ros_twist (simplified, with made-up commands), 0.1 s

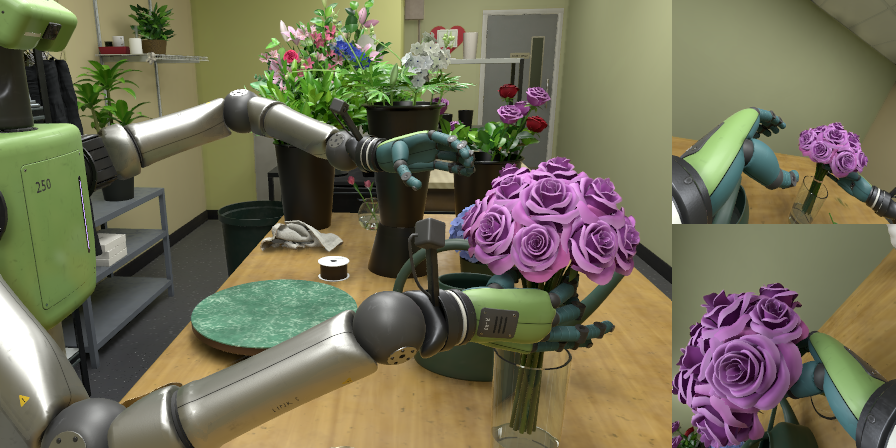R 797 -210 268, 48 88 5, 87 -47 -14, 38, tips 11 25 127, 25 81 128, 2 74 123, -16 134 108, -35 118 92. L 707 22 358, 29 -90 -33, -90 -14 -42, 73, tips 11 -8 124, 22 -95 125, 4 -95 126, -12 -97 122, -28 -97 106. Camera 578 -861 512, -3 96 -26, 100 3 -2

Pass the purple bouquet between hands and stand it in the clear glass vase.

right_twist: {linear: {x: 0.001, y: -0.006, z: -0.122}, angular: {x: 0.00, y: 0.00, z: 0.00}}
right_gripper: {position: 0.023}
right_thumb: {thumb_x: 0.000, thumb_y: 0.000, thumb_z: 0.000}
right_index: {index_x: 0.000, index_y: 0.000, index_z: 0.000}
right_middle: {middle_x: 0.000, middle_y: 0.000, middle_z: 0.000}
right_ring: {ring_x: 0.000, ring_y: 0.000, ring_z: 0.000}
right_little: {little_x: 0.000, little_y: 0.000, little_z: 0.000}
left_twist: {linear: {x: 0.000, y: 0.000, z: 0.000}, angular: {x: 0.00, y: 0.00, z: 0.00}}
left_gripper: {position: 0.072}
left_thumb: {thumb_x: 0.000, thumb_y: 0.000, thumb_z: 0.000}
left_index: {index_x: 0.000, index_y: 0.000, index_z: 0.000}
left_middle: {middle_x: 0.000, middle_y: 0.000, middle_z: 0.000}
left_ring: {ring_x: 0.000, ring_y: 0.000, ring_z: 0.000}
left_little: {little_x: 0.000, little_y: 0.000, little_z: 0.000}
